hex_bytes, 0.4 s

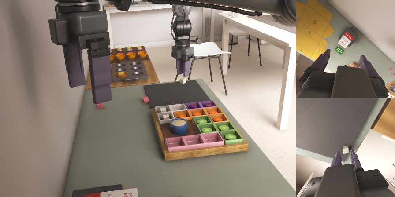R 131 460 1285, 0 100 0, -63 0 77, 31. L -113 180 463, -3 100 -6, -57 3 82, 94. Base. Camera 517, -3 41 91, 100 7 0

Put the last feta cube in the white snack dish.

8077FE93D7FC7F580FB41800800800800800800000800800800
